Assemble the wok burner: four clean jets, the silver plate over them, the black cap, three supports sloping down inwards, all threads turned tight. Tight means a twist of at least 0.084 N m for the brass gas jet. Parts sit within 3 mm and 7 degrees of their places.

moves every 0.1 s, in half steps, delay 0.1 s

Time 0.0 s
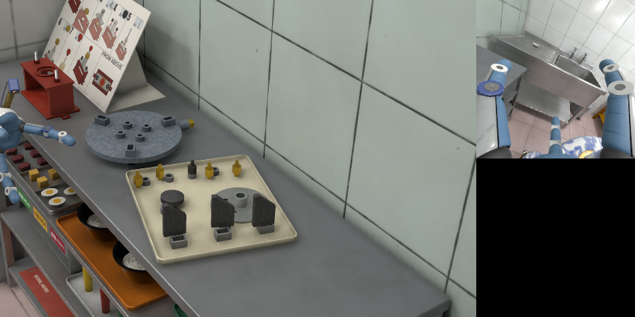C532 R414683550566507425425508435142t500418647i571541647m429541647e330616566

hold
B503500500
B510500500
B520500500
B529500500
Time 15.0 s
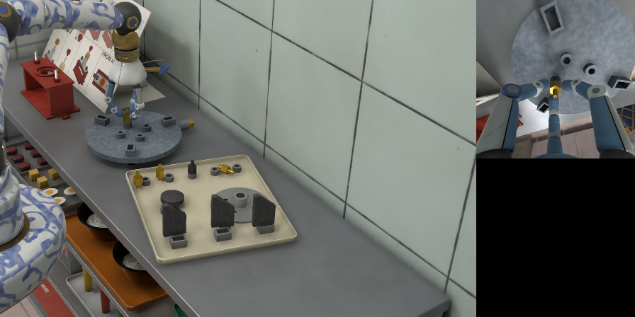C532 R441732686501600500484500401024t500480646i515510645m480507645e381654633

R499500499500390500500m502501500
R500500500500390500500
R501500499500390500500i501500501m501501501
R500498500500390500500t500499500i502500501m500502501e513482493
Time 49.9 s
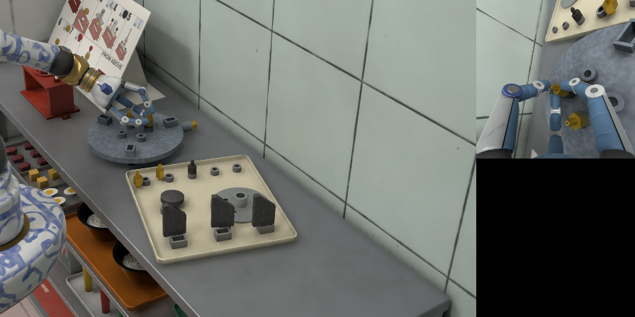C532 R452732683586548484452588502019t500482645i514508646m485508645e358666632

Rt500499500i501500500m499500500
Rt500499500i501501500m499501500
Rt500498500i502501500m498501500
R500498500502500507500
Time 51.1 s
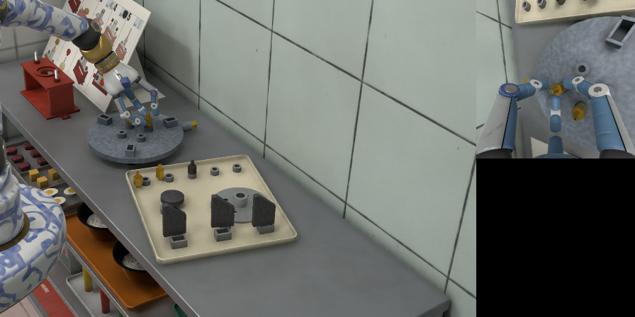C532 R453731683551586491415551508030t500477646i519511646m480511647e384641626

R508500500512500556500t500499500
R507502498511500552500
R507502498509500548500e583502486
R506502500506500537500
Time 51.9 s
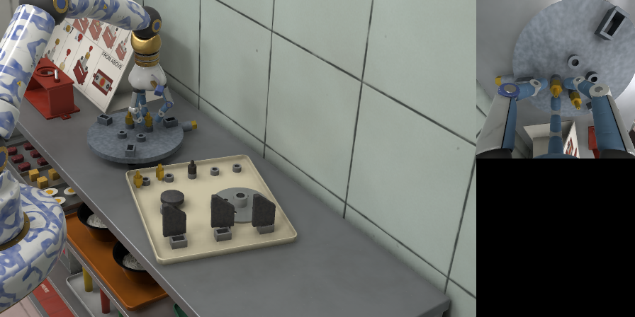C532 R454733682501600501401501511031t500476646i520512647m480512647e409639622

hold
hold
hold
R500500500500506500500
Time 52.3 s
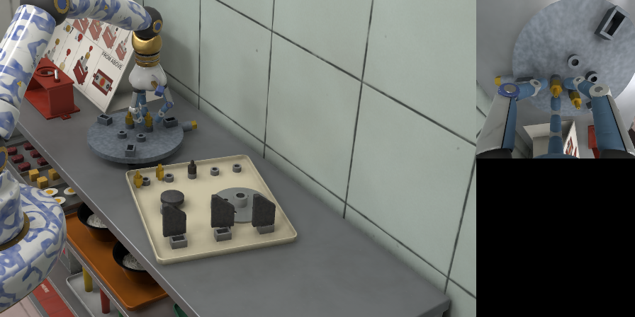C532 R454733683501600501401501511031t500476646i520512647m480512647e409639621

R500502500500512500500t500502500i498498500m502499500
R500502500500510500500t500504500i496497500m504497500
R501502499500506500500
Rt500504500i496498500m504497500
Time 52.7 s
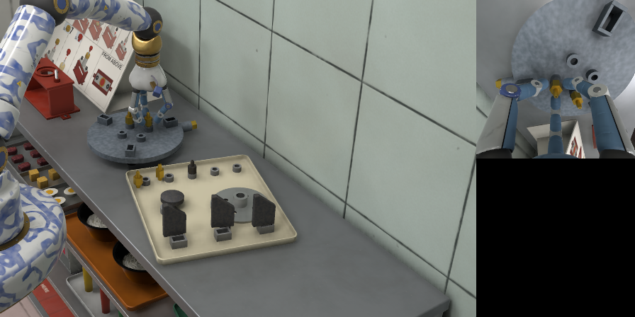C532 R454733683501600501401500517024t500480646i517510647m483510647e409639622

Rt500504500i496498500m505498500
Rt500504500i496498500m505498500
Rt500504501i496498500m505498500
Rt500504501i500500499m500500499
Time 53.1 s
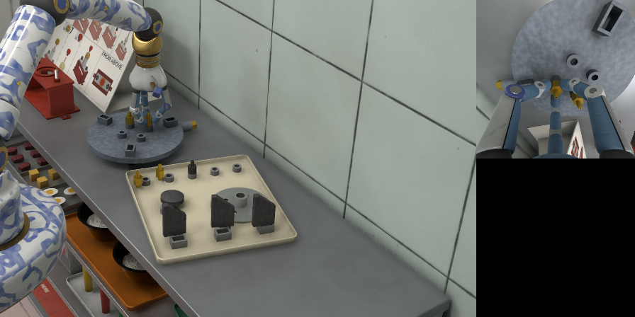C532 R454733683501600501402500518017t500484646i515508647m486508647e409639622

Rt500501500i498499499m502499499
Rt500507496i488493494m512493494
Rt500514491i478488487m522487486
R499498499500504500500t500520488i473484481m528484480
R500498500500528500500
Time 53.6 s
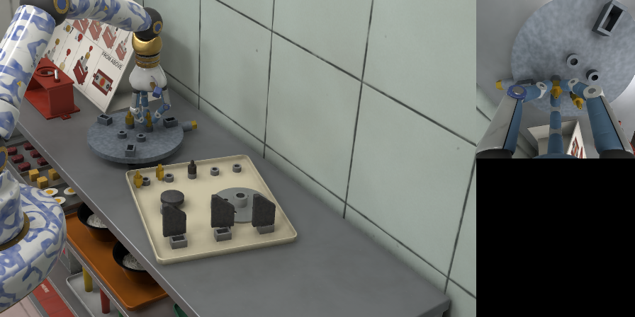C532 R454733683501600501402500518013t500486646i513507646m487507647e409639622

R500498500500556500500i474486482
R501498499500582500500
R501498499500600500500
R501498499500608500500e475512515
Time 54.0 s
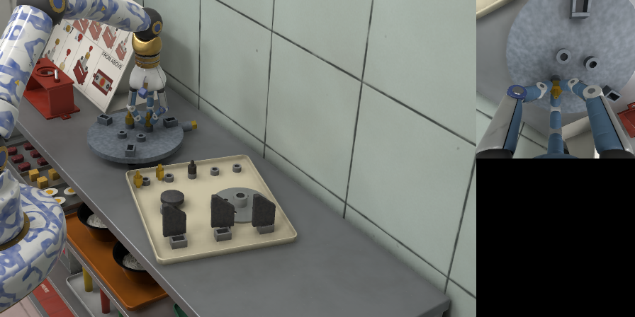C532 R454733682501600501426500567012t500486646i513507646m488507646e406640623

R501498499500610500500
R501498499499608501500
R503498500499608501500
R503498500500608500500e478516514
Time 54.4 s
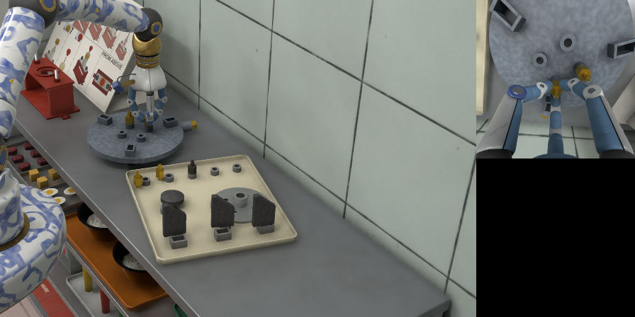C532 R454733682500600501496499600012t500486646i513507646m488507646e402643626

R503498500500610500500
R503498500500608500500m526486482
R503498500500608500500
R503498500500608500500
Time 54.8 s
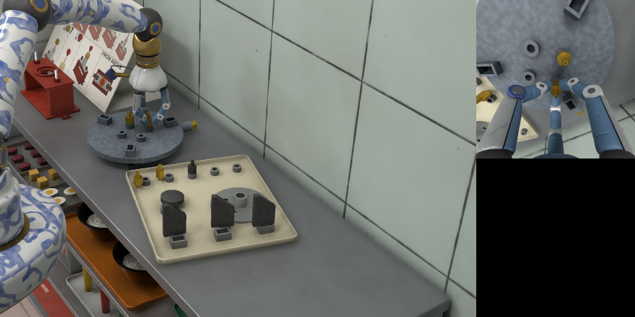C532 R454733682500600501561499579012t500486646i514506646m489506646e398645628

R503498500500608500500e480518514
R504498501500610500500
R504498501500610500500
R506498500500610500500
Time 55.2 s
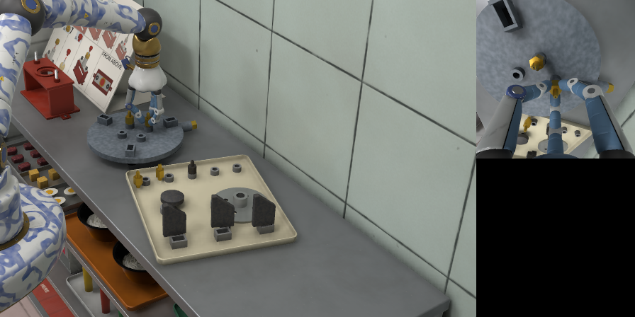C532 R454733682500600501600500502012t500485646i513506646m488506646e394649631

R506496500500608500500i474489482e485522510
R506496500500608500500
R506496500500608500500
R506496500501608499500
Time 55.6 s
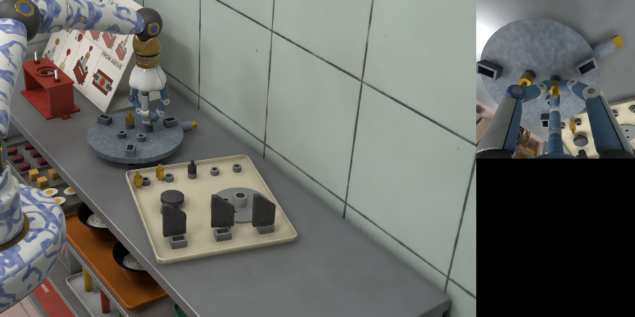C532 R454734682500600501572500430012t500485646i512507646m487506647e391653633

R506496500501610499500
R506496500500610500500e492520509
R506496500500610500500t500520488i476487483m528487481
R506496500500608500500
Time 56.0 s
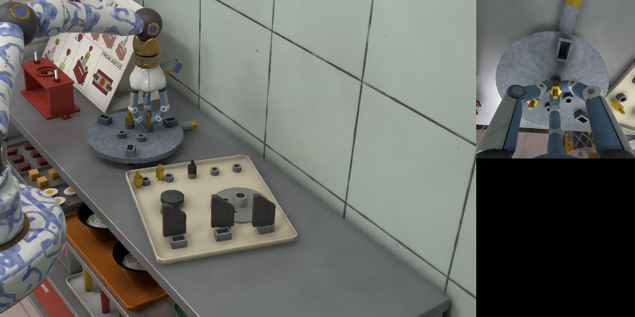C532 R453734683500600501500501400012t500486646i512508646m487506647e389657634

R507496498500610500500t500515491i481489488m522490486e493520507
R507496498500610500500t500505498i493496497m508496497
R507496498501600499500t500499500i501500500m500499500
R507496498501562499500t500498501m499500500
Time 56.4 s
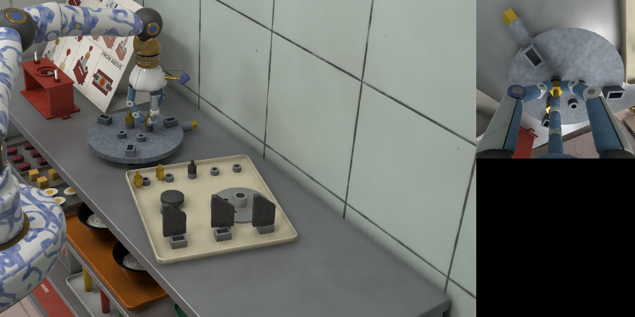C532 R454733683500600501430501429015t500486646i512509647m485508648e387660635

R504496499499518499500t500497500i502500499m500499499
R503494500499484499500t500497500i502500499m500499498
R501490499500462500500t500495500i504502500m497500498
R501490499500436500500i504502500m498501497e504490496
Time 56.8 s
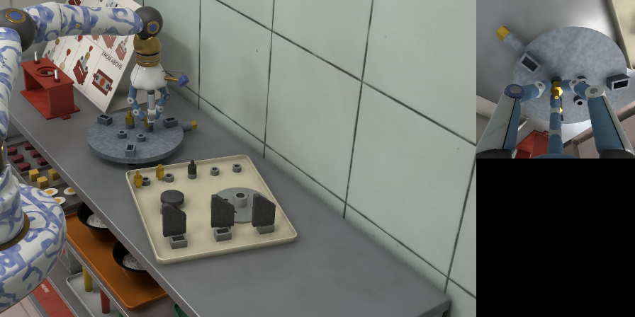C532 R454732683501600501429502429020t500483646i514509646m482509648e387660635

R501494499500414500500m499502498e504490496
R497498500499398499500t500498500i502500500
R499498499499392499500m500501501
R500500500500390500500
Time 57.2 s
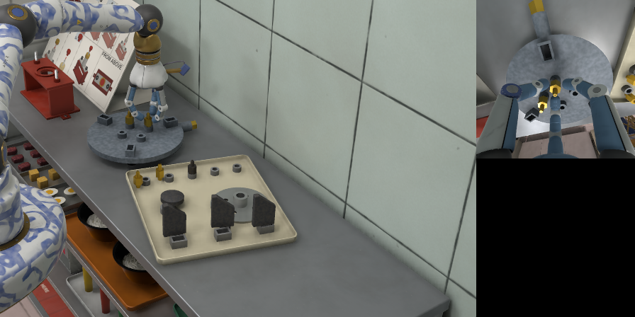C532 R454731682501600501496501400027t500479646i518511646m481511646e389656634

R500500500500390500500m501500501e508486494
R499500499500390500500
R499498499500390500500
R501498499500392500500
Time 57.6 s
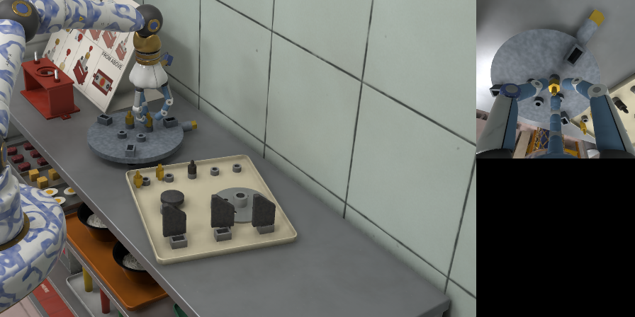C532 R454731682501600501570500428027t500479646i518510646m481511647e391652632

R500500500499392499500e510486493
R499500501500390497500
R500500500500388500500
R501498499500390500500e515484490
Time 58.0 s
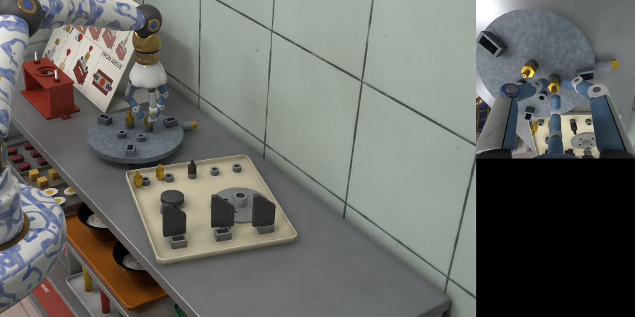C532 R454731683501600501599499490027t500479646i518510646m481511647e393650631

R499500499500390500500
R497500500500390500500
R500500500500390500500e517486491
R500498500500390500500
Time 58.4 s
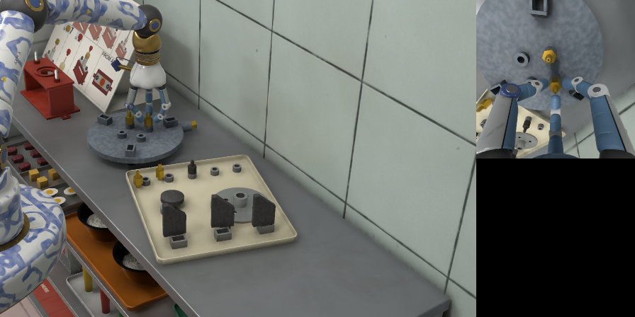C532 R454731682501600501576499565027t500479646i518510646m481511647e397646628

R499500499500390500500
R500500500500392500500
R500500500500390500500e515490490
R500498500500390500500
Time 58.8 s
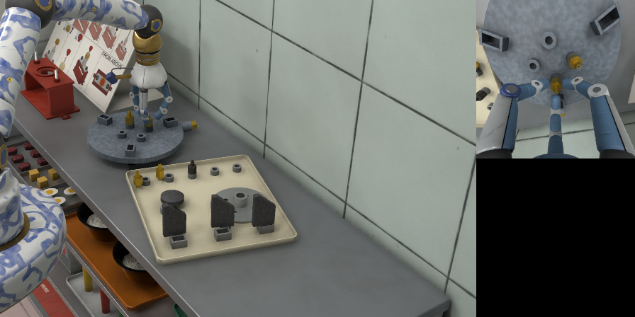C532 R455731682501600501496499600027t500479646i518510646m481511647e401642626

R497498500500390500500
R500500500501390499500
R500500500501390499500
R499498499500390500500e515492490
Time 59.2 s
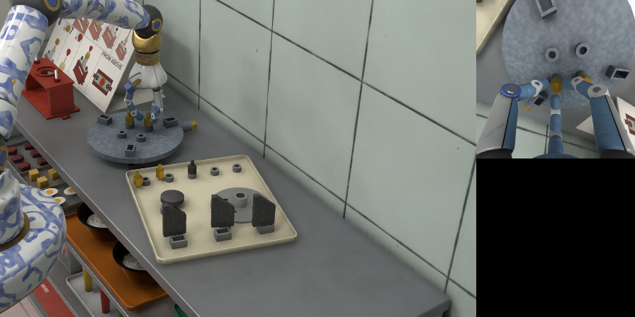C532 R454731683501600501425500566027t500479646i518510646m481511647e406639623

R500498500499390499500
R500500500500392500500
R500500500500392500500
R499500499500394500500
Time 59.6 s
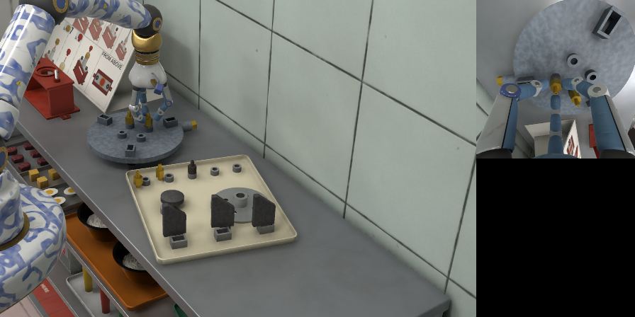C532 R455731682501600501400501492027t500479646i518510646m481511647e410638621

R497502500500404500500t500502501i498499501m503498500e515496490
R500506500500426500500t500504501i496498501m505497500
R500508500500450500500t500504500i496498500
R500508500501470501500t500506500i495497500m505497500
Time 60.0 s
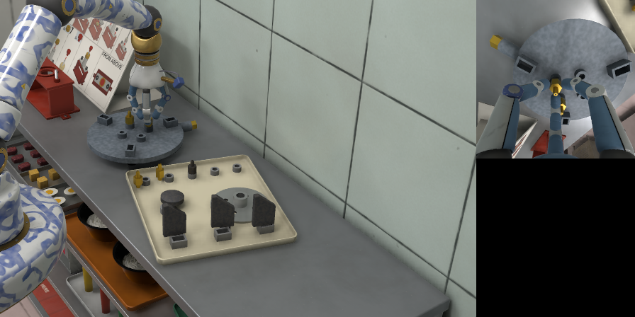C532 R454732683501600500420501441020t500482647i515509647m485508647e414638619

R500504500503484500500t500506500i495497500m505497500
R500502500t500505500i499499500m501500500
R500502500500498500500t500504498i493496496m507496496
Rt500512493i483490489m517490489
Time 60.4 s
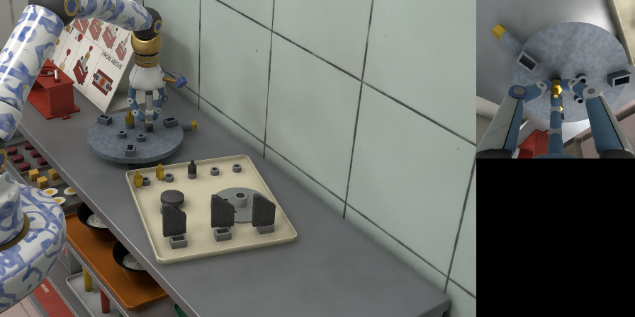C532 R454733683501600501424502435015t500485647i514508647m487508647e414638619

Rt500519488i474485481m526485481
R500500500500506500500t500520488i474484481m527485481
R500500500500528500500
R500500500500556500500
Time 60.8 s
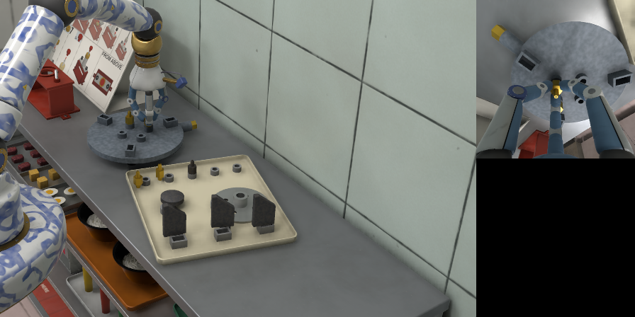C532 R454733683501600501419501441012t500486646i513508646m488507646e414638619

R501500499500584500500e478504512
R501500499499600501500
R501500499499608501500
R501500499500610500500
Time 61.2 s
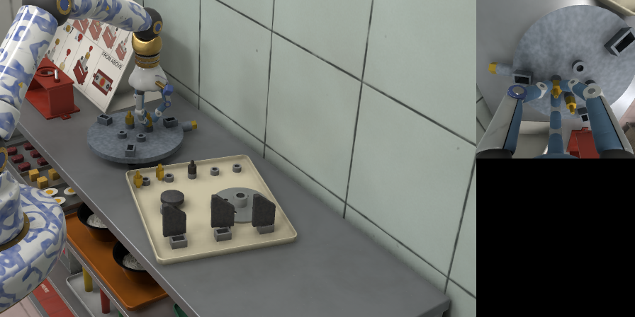C532 R454733683500600501400500505012t500487646i513507646m488507646e410639621

R501500499499612499500
R500500500499612499500e473512516
R500500500500610500500
R501500499500610500500
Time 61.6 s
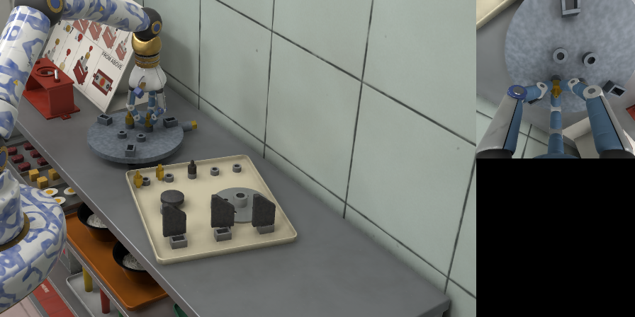C532 R454733683501600501428500569012t500486646i513507646m488507646e406640623

R501500499500610500500e478512514
R503500500500610500500
R503500500500612500500
R503498500501610501500i473486482m525485482e480514512
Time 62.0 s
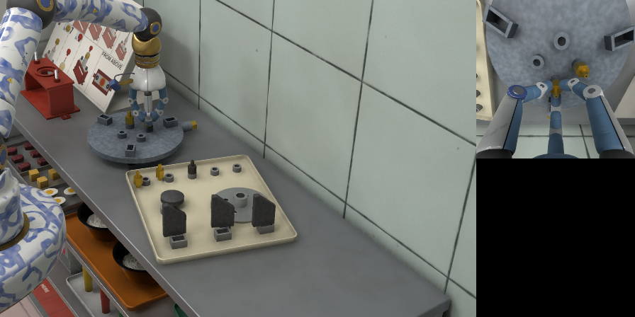C532 R454733682501600501510499600012t500486646i513507646m489507646e401643627

R503498500500610500500
R503500500500612500500
R503500500500612500500
R503498500500610500500e482518513
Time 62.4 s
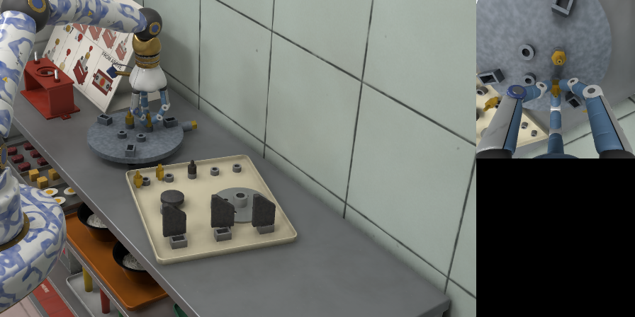C532 R454733682501600501579499561012t500486646i513506646m489507646e397647629

R503498500500610500500
R503498500500610500500i473488481m524486482
R504498501500612500500
R506498500501610499500e485520510
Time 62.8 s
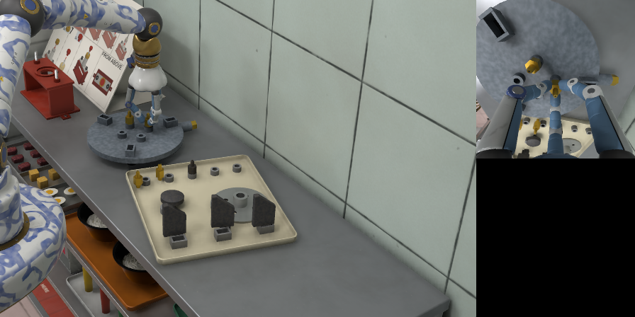C532 R454734682500600500599500486012t500485646i513506646m488506646e394650631

R506498500501610499500
R506498500500610500500
R506498500500612500500e489520509
R506498500501612499500
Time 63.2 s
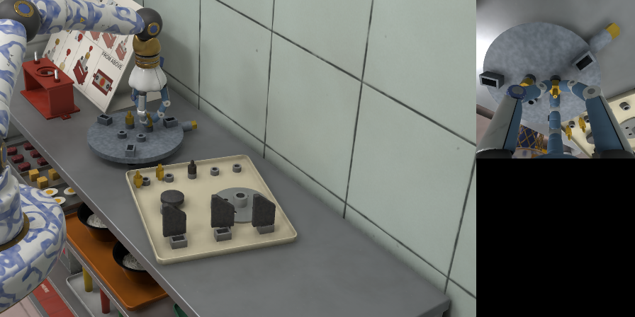C532 R454734682500600501558500418012t500485646i511507646m487505646e390654633

R506498500501610499500t500521488i476487483m527488482
R506498500500610500500e493518507
R506498500500612500500
R507498498500610500500t500515492i482489488m521490487
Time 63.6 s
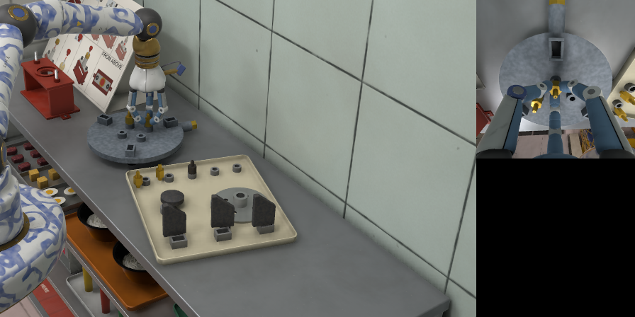C532 R454734683500600501481501402012t500486646i511509646m487506646e388658635

R507498498500610500500t500505498i493495497m508496497e493522507
R507498498500602500500t500499500i501500500m500499500
R506498500500564500500t500498500m499500500
R504498499500516500500t500497500i502499499
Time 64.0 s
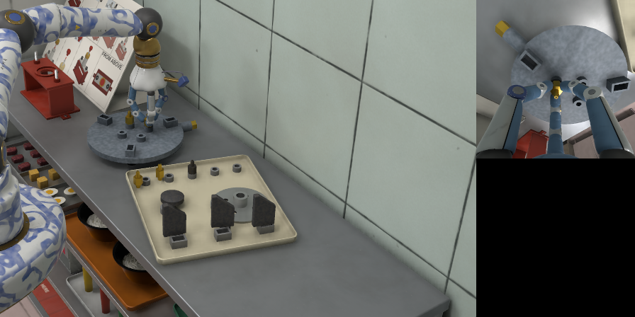C532 R454733683501600501424501435017t500485646i513510647m484509648e387661636

R503494500500484500500t500497500i502500499m499499499
R501492499499462499500t500495500i504501499m497500498
R501492499499436499500i505502500m498501498
R500494500500414500500t500497500m499502498e504488496
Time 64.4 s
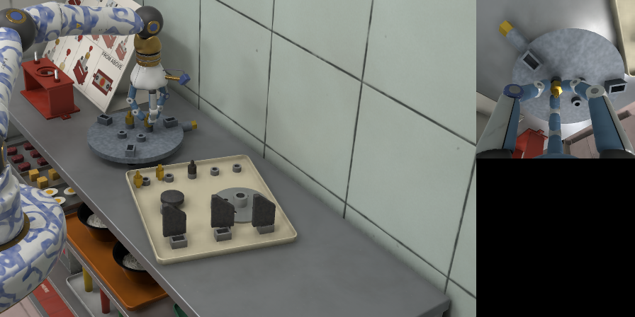C532 R454732682501600501443501418024t500480646i516511646m481509646e388659635

R500496500500400500500i502500501m500502500
R499498499500394500500
R500498497500390500500
R500500500500390500500e507486493
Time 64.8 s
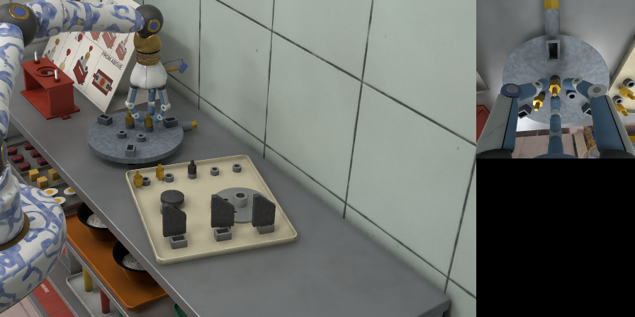C532 R454732682501600501516501401027t500479646i518511647m481511646e390655634

R500500500501390499500
R497500500500390500500t500499501
R500498500499390499500
R501500499499390499500e510486493
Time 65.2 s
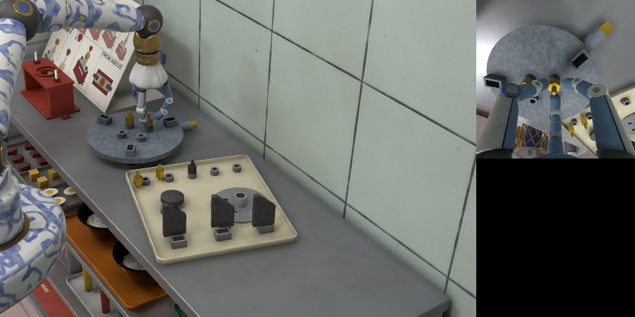C532 R454732682501600501582500443027t500478647i518511647m481511646e392652632

R500500500500390500500
R499500499500390500500
R500500500500390500500e513484490
R500500500500390500500
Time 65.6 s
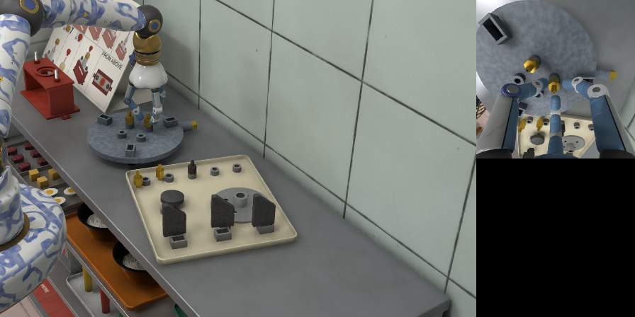C532 R454732682501600501598499520027t500478647i518511647m481511646e394648630

R500498500500390500500
R500498500500390500500e515484490
R497500500500390500500
R500500500500390500500
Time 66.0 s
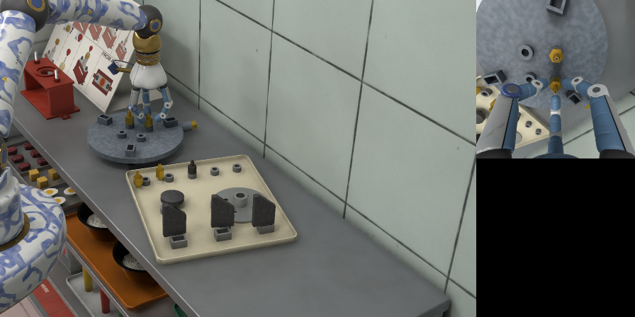C532 R454732683501600501553499585027t500478647i518511647m481511646e398645628

R500500500500392500500
R500498500500390500500e515488490
R499500499500390500500
R499500499500390500500
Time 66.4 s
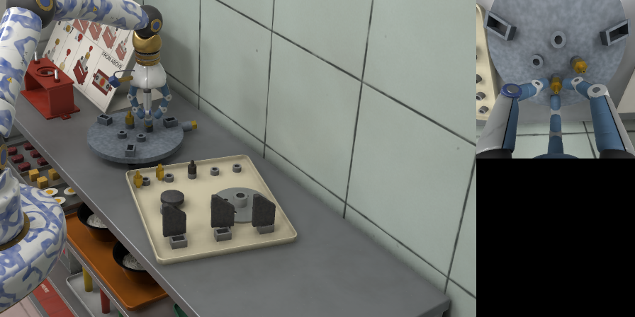C532 R454732682501600501476499597027t500478647i518511647m481511646e402642625

R500498500500392500500
R499498501500390500500e517492488
R500500500500390500500
R499500499500390500500
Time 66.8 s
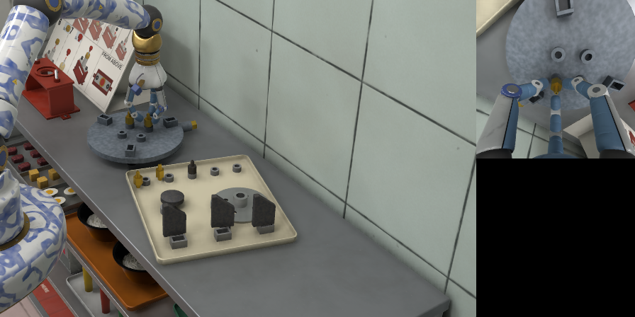C532 R454732682501600501413500550027t500478647i518511647m481511646e406640623

R500500500500390500500
R500500500501390499500e518492490
R500500500501396499500
R497502500500404500500t500504500i497498500m502499500
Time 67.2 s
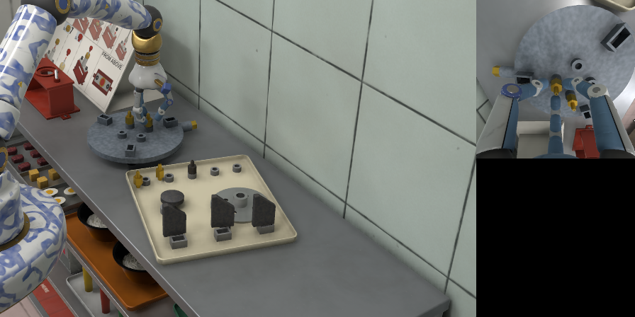C532 R454732682501600501404501474027t500478647i518511647m481511646e411638620

R499506499500426500500t500506500i496497500m504498500
R500508500500450500500t500506500i495497500m504498500
R500506500500470500500t500506500i495497500m504498500
R500504500500484500500i495497500m504498500
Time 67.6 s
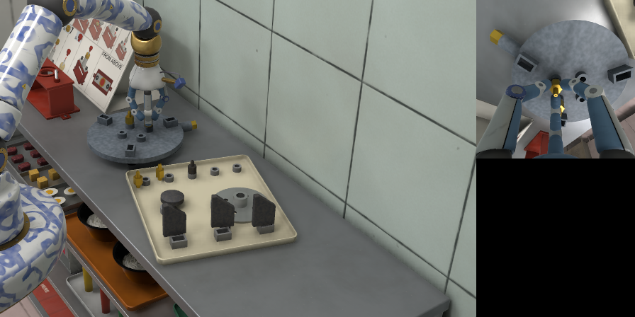C532 R454733682501600501422501437017t500484647i514508647m485509646e414638619

R500502500501494501500t500500499i500500499m504498500
Rt500505498i494496497m504498498
R499502499500500500500t500514493i484490490m514492492
Rt500518491i479487487m518490488
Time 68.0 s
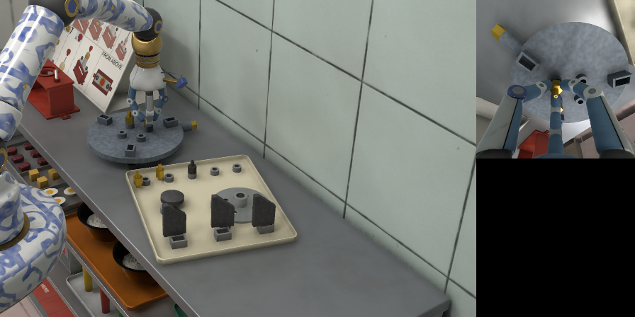C532 R455733682501600501424502435014t500486647i513508647m486508646e414638619

R500502500500504500500
R500500500500528500500t500519490i479487486m520489487
R500500500500556500500t500520489i476485484m522488486e482504510
R500500500499582501500t500522487i474484481m524486483
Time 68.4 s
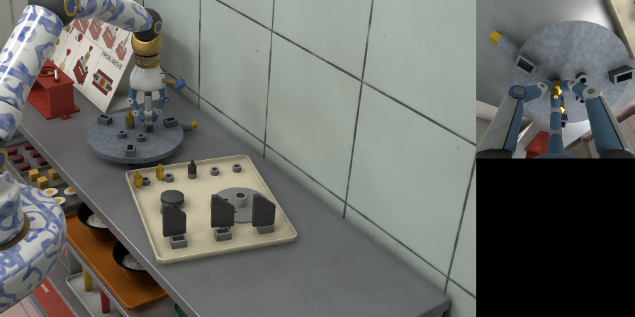C532 R455733682501600501413502451013t500487646i512508646m487508646e413638620

R500500500499602501500
R500500500500610500500
R500500500500610500500t500521488
R500500500500610500500e475510515
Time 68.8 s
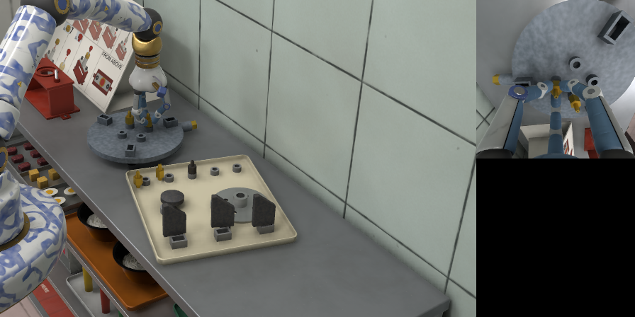C532 R454733682501600501403501525012t500487646i512508646m487508646e409640622

R500500500500612500500
R501500501500610500500
R501500501500610500500
R501500501500612500500e476514516
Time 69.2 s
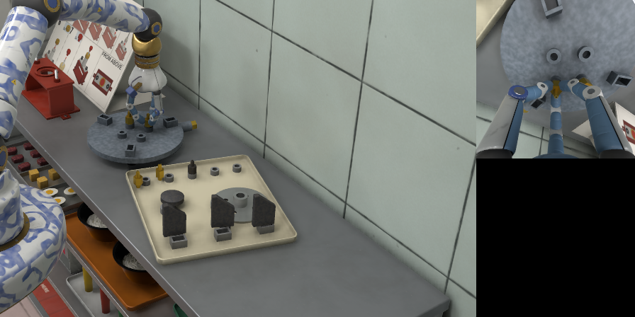C532 R454734682501600501443500582012t500487646i512508646m488508646e405641624

R503500500500610500500
R504500501500610500500
R504500501500610500500
R504500501500612500500e479518513
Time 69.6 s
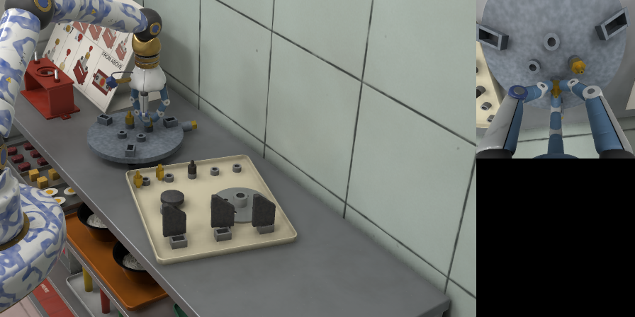C532 R454734682501600501520499598012t500487646i513507646m488508646e400644627

R504500501500610500500
R506500500500610500500
R506500500500610500500
R506500500501612499500e480520512
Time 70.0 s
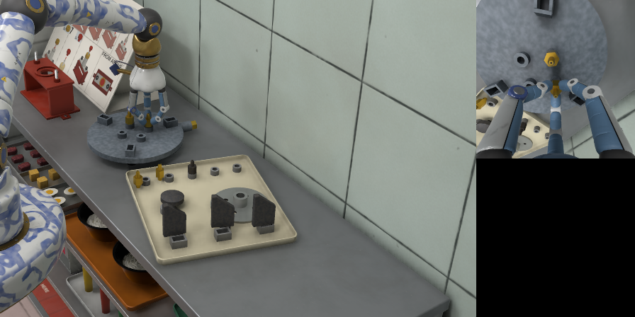C532 R454734682500600501585500553012t500486647i512507646m488507646e396647629

R506500500501610499500
R506500500500610500500
R507500498500610500500
R507500498500612500500e486522512
